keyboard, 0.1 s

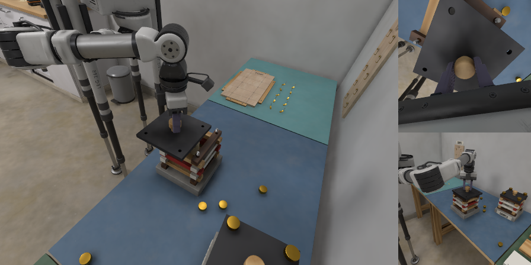R -47 376 431, 0 100 0, 24 0 -97, 35. Base. Camera 613, 4 69 73, 100 -6 0

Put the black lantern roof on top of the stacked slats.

> x9
